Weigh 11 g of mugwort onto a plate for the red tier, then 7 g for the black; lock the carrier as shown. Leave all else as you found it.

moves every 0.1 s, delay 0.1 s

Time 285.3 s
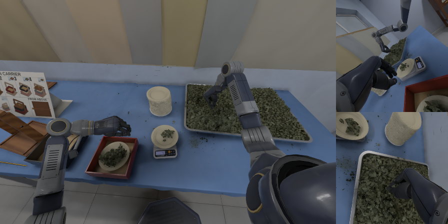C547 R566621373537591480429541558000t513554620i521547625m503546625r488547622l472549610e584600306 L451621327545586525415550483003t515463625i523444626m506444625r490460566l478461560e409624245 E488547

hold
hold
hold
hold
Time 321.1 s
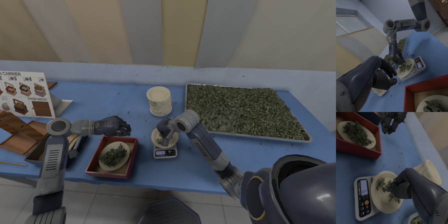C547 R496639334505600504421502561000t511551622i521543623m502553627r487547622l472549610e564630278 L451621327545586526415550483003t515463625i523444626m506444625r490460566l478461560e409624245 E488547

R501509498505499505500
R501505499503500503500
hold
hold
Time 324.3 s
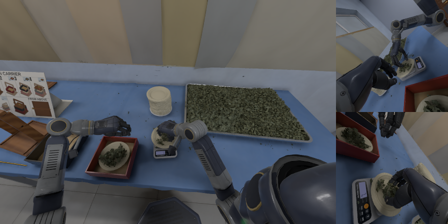C547 R496639334491598516421483559043t514518624i521576626m504576626r487577622l472579609e558635258 L451621327545586525415550483003t515463625i523444626m506444625r490460566l478461560e409624245 E488547

R502496498503500504500
R501497499
hold
hold
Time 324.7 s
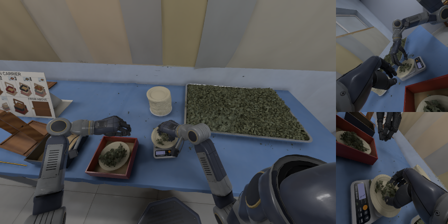C547 R497638334486597520422476558043t514518624i521576626m504576626r487577622l472579609e555636253 L451621327545586526415550483003t515463625i523444626m506444625r490460566l478461560e409624245 E488547

hold
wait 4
Rt500496501i499505501m501495497r500498499
Rt500486501i497515501m501479485r501484493l501492499
Rt501478500i496524499m501472469r501470476l505471489
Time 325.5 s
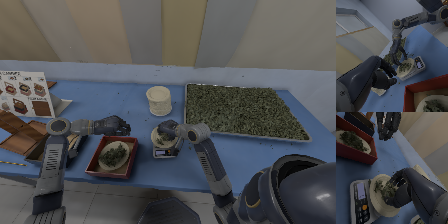C547 R497638334486597520422477558046t514515625i521579626m504573624r487575621l473579609e555636253 L451621327545586526415550483003t515463625i523444626m506444625r490460566l478461560e409624245 E488547

Rt501478499i495523497m502475456r502469458l507460468
Rt501483498m501490470r504480458l504472459
Rt500491498m501496485r501494471l502490465
Rm500499494l500501484
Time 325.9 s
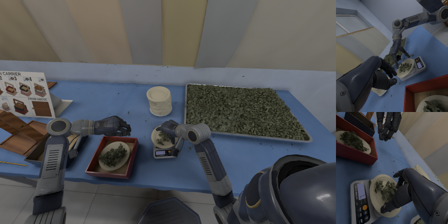C547 R497638334486597520422477558069t515490624i515605624m506544580r490540575l478538572e555636253 L451621327545586526415550483003t515463625i523444626m506444625r490460566l478461560e409624245 E488547

Rm500499495r500500495l501501493
Rr500500498l500501497
Rl501500498
hold
Rt500502501i500498501
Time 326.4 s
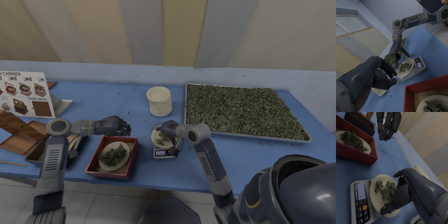C547 R497638334486597520422477558071t515488623i515605624m506543574r490540566l479539560e555636253 L451621327545586526415550483003t515463625i523444626m506444625r490460566l478461560e409624245 E488547

R507498498499496499500t500514501i500486501
R517494496496489498500t500516501i500484500
R523492495495485497500t500512501e525495527
R525492495495484496500i500489486
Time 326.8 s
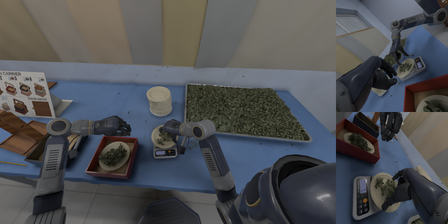C547 R501636333486598515416480550052t515500624i515590625m506543574r490540566l479539560e558635257 L451621327545585526415550483003t515463625i523444626m506444625r490460566l478461560e409624245 E488547

R526493495494484496500i501488483
R525494494494484496500t500499497i501490486
R527499494496483496500t500504494i501491495
R529506493497483495500t500509487i501490499
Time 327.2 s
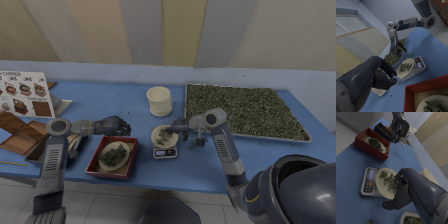C547 R513634330490599505405489529041t515504624i516576608m506543574r490540566l479539560e569632268 L451621327545586526415550483003t515463625i523444626m506444625r490460566l478461560e409624245 E488547

R531513492498484494500t501511484i501495500
R532518492499484494500t501510487i501495500
R527522493499487495500t501509493
R520524495499491496500t501509498i500497500
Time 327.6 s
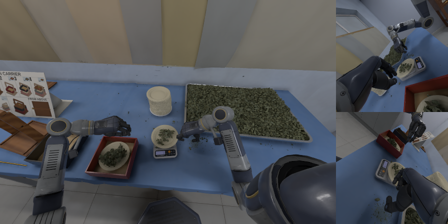C547 R527640327497600501400497504023t516517608i517568608m506543574r490540566l479539560e573630269 L451621327545586526415550483003t515463625i523444626m506444625r490460566l478461560e409624245 E488547

R512526496499495497500t500504499i500498499
R504527498500498499500t500505498i501493497m500500498r500501498l500500498
R501520499t500503500i500499500m500501500r500501500l500500499
R500509499t501503501
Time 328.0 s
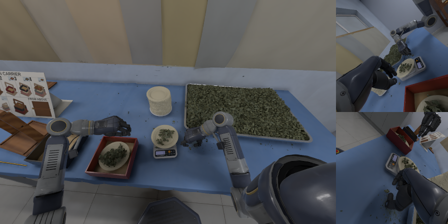C547 R531652326500600500400500498013t517525606i518563606m506543573r490540565l479539559e571632264 L451621327545586525415550483003t515463625i523444626m506444625r490460566l478461560e409624245 E488547

Rt500501500i500500501m500500501r500500501
Rt501506497i501493497m500500498r500500498l500500498
Rt500501500i500501500m500500501r500499500l500500501
Rt500500501m500500501l500500501
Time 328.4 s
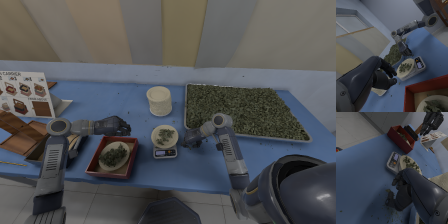C547 R531653326500600500400500498008t517529605i518561606m506543573r490541565l479539558e570632262 L451621327545586526415550483003t515463625i523444626m506444625r490460566l478461560e409624245 E488547

Rr500500501
hold
hold
R500503500
R501509501
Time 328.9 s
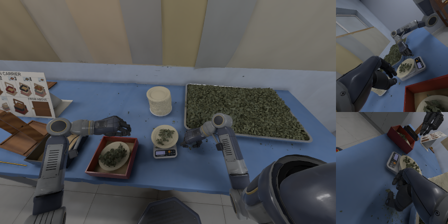C547 R531653326500600500400500498011t517528606i518566608m506543574r490540566l478539560e570632262 L451621327545586526415550483003t515463625i523444626m506444625r490460566l478461560e409624245 E488547

R501512501e501500498
R501511500
R500509500
R500507499
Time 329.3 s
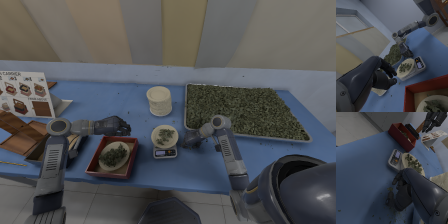C547 R531658327500600500400500498011t517528606i518566608m506543574r490540566l478539560e570632261 L451621327545586525415550483003t515463625i523444626m506444625r490460566l478461560e409624245 E488547

R500504499
hold
hold
hold
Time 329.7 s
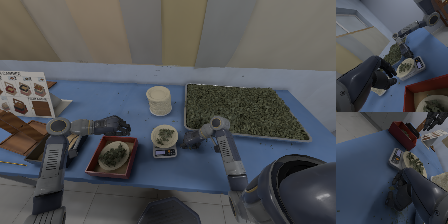C547 R531660327500600500400500498011t517528606i518565607m506543574r490540566l478539560e569633261 L451621327545586526415550483003t515463625i523444626m506444625r490460566l478461560e409624245 E488547

hold
hold
Rt500501500i499500501
Rt500505500i500496501
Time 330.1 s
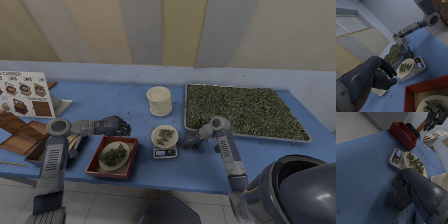C547 R531660327500600500400500498011t517528606i518565607m506543574r490540566l478539560e569633261 L451621327545586526415550483003t515463625i523444626m506444625r490460566l478461560e409624245 E488547

hold
Ri500495500
Rt500502500i500495500
hold
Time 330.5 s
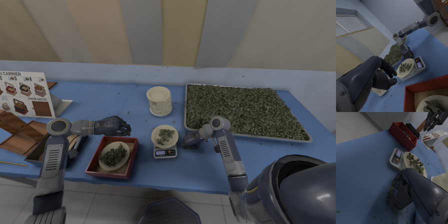C547 R531659327500600500400500498004t517533606i518561607m506543574r490540566l478539560e569633261 L451621327545586526415550483003t515463625i523444626m506444625r490460566l478461560e409624245 E488547

Rt500502500i500496501
Rt500502500i500496501
Rt500503500i500496501
Rt500503500i500495500
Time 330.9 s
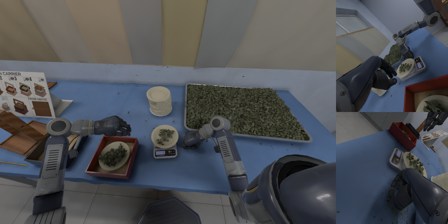C547 R531659327500600500400500498000t517535606i518557608m506543574r490540566l478539560e569633261 L451621327545586526415550483003t515463625i523444626m506444625r490460566l478461560e409624245 E488547

Rt500503500i500495500
Rt500503500i500495500
Rt500503500
Rt500504499i500496499
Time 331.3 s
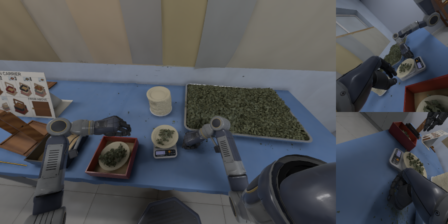C547 R531659327500600500400500498000t517538607i519552608m506543574r490540566l478539560e569633261 L451621327545586526415550483003t515463625i523444626m506444625r490460566l478461560e409624245 E488547

Rt500504500i500496499
Rt500505500
hold
Rt501505499i501497499
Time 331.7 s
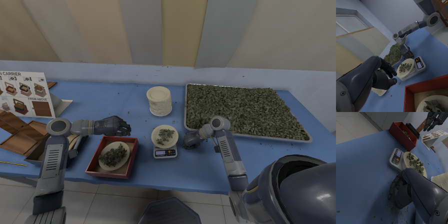C547 R531659327500600500400500498000t517541607i519551608m506543574r490540566l478539560e569633261 L451621327545586526415550483003t515463625i523444626m506444625r490460566l478461560e409624246 E488547

Rt501505499
Rt501506499
hold
Rt501502498i500498498
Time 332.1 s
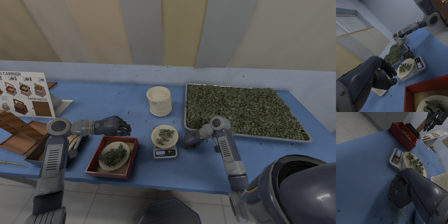C547 R531659327500600500400500498000t517542608i520551608m506543574r490540566l478539560e569633261 L451621327545586526415550483003t515463625i523444626m506444625r490460566l478461560e409624246 E488547

Rt501503497i500496497m500500498r500500498l501500498
Ri500496498m500500497r500500497
Rm500500497r500500497l501500497
Rm500500497r500500497
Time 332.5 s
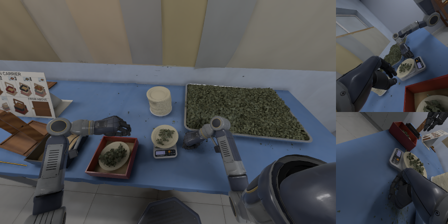C547 R531659327500600500400500498000t517541607i519551607m506543572r490540564l479539558e569633261 L451621327545586526415550483003t515463625i523444626m506444625r490460566l478461560e409624246 E488547

Rm500500497r500501498l500501498
Rr500501498
hold
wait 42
R501495501500501500500t501508496i501494496
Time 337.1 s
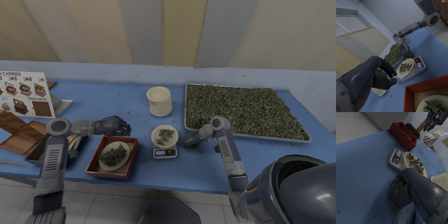C547 R531659327500600500400500498000t517541607i519551608m506544569r490541561l479540555e569633261 L451621327545586526415550483003t515463625i523444626m506444625r490460566l478461560e409624246 E488547

R501487503500503500500t502513492i502489492m500500499l500500499
R501483503500503500500t504518488i504484488m500500497r500501498l500501498
R500483502500503500500t504518488r500500497
R500483502500503500500m500500497r500501497l500501498
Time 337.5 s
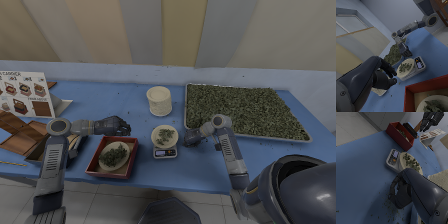C547 R531655328500600500400500501000t517542607i520551608m506544567r490541560l479541554e571632263 L451621327545586525415550483003t515463625i523444626m506444625r490460566l478461560e409624245 E488547

R501484503500503500500t503515490i503487491m500501498l500501498
R500490502
Rt503513491i503489492m500501498r499501498l500500498
Rt502509494i502493495m500500497r499501498l500501498
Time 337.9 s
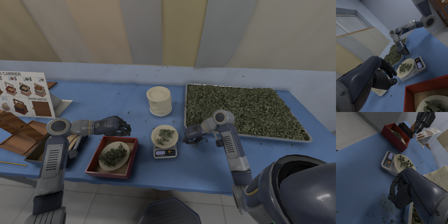C547 R531649329500600500400500505000t517542607i519551608m506544564r490542557l478542552e573631266 L451621327545586526415550483003t515463625i523444626m506444625r490460566l478461560e409624245 E488547

Rt501505496i501496497m500501497r500501498
Rt501501498i501500499r500501498l500501499
Rm500500502r500500501l501499501
Rm500499504r500499503l501498503
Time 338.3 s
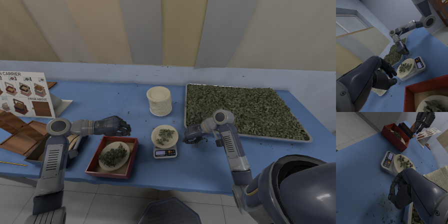C547 R531649329500600500400500505000t517541606i519551607m506545561r490543555l478543550e573631266 L451621327545586526415550483003t515463625i523444626m506444625r490460566l478461560e409624245 E488547

Ri500499500m500499504r500499502l500500502
Rt501498503i499505506m500498506r500499502l500500501
Rt500482515i498522517m499500525r500499502l501499501
Rt497463519i500542518m498518548r500499504l501498503
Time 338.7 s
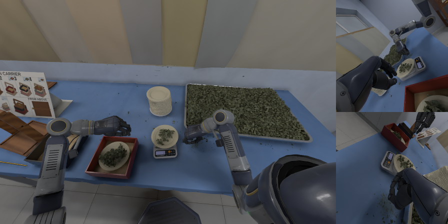C547 R531649329500600500400500505000t517540606i520553609m506544566r490542558l478542552e573631266 L451621327545586526415550483003t515463625i523444626m506444625r490460566l478461560e409624245 E488547

Rt497453512i504547508m500551552l500500503
Rt500464502i506531498m501560533l500499504
Rt500481498i504513497r500500502
Rm501520501r500500502
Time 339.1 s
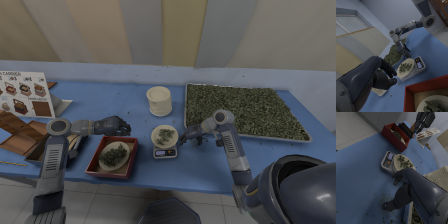C547 R531649329500600500400500505086t515494624i522603625m505586625r490541561l478541556e573631266 L451621327545586525415550483003t515463625i523444626m506444625r490460566l478461560e409624245 E488547

Rm500507500r500500502l500500502
Rr500500502
Rt500504501i500496501m500496499r500499503l501499502
Rt500512502i500487502m500488500
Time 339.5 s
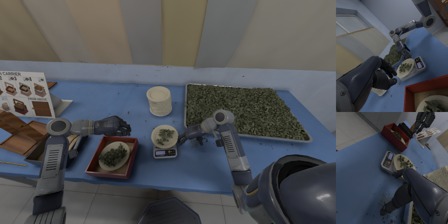C547 R531649329500600500400500505096t515487623i524607624m506606626r490541564l478540559e573631266 L451621327545586526415550483003t515463625i523444626m506444625r490460566l478461560e409624245 E488547

Rt500511501i500487501
Rt500513500i500488500m500488500
Rt500510500i500490500m500489500
Rt500512500i500489500m500488500
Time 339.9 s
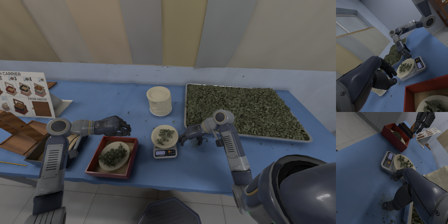C547 R531649329500600500400500505074t515502624i523590625m506591625r490540566l479539560e573631266 L451621327545586526415550483003t515463625i523444626m506444625r490460566l478461560e409624245 E488547

Rt500514500i500489500m500488500
Rt500512500i500489500m500488500
Rt500510500i500488500m500488500
Rt500509500i500495500m500495500
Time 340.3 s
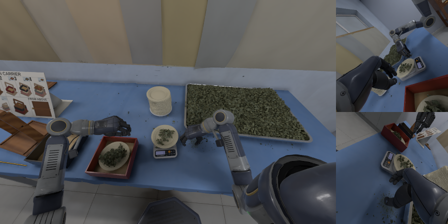C547 R531649329500600500400500505044t515517625i523576626m506576626r490540566l479539560e573631266 L451621327545586526415550483003t515463625i523444626m506444625r490460566l478461560e409624245 E488547

Rt500502500i500494500m500494500
Rt500503500
Rt500502499i500497499m500497499
Rt501512497i500494498m500494498r500501498l500501498
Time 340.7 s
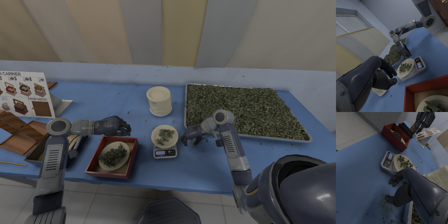C547 R531649329500600500400500505031t515523625i523569626m506569626r490540566l479539560e573631266 L451621327545586526415550483003t515463625i523444626m506444625r490460566l478461560e409624245 E488547

Rt500502500i500498500m500498500r499500500l500501500
Rt500506499i500497500m500497499r500500499l500500499
Rt499496501i500503501m500503501r500500501l500500501
hold
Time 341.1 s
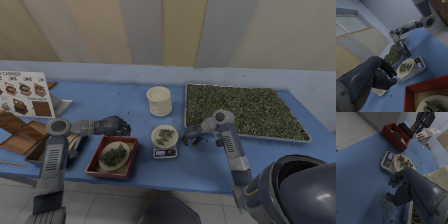C547 R531649329500600500400500505021t515529623i524565625m506565624r490540565l479539559e573631266 L451621327545586526415550483003t515463625i523444626m506444625r490460566l478461560e409624245 E488547

Rt500496501r500500501
hold
hold
R500497500501502507500t500501500i500499500m500499500
R500495500503504513500
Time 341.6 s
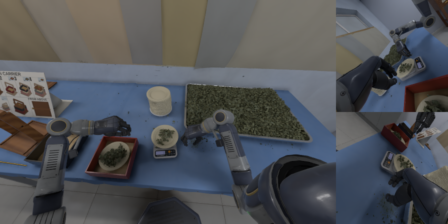C547 R531649329500600500400500505028t515525624i524568625m506568625r490540566l479539560e573631266 L451621327545586526415550483003t515463625i523444626m506444625r490460566l478461560e409624245 E488547

R500495500503505515500
R499496500503505516500
R499496500503505516500
R499496500502504515500
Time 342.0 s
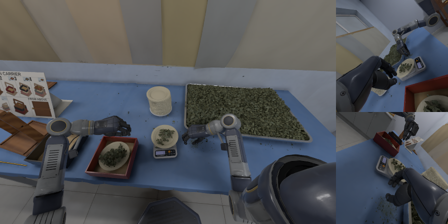C547 R530647330478597505403478511026t515526624i523567625m506567625r490540566l479539560e567633259 L451621327545586526415550483003t515463625i523444626m506444625r490460566l478461560e409624245 E488547

R499496500502504515500
R499496500503505516500
R499496500503505516500
R498497500503504515500
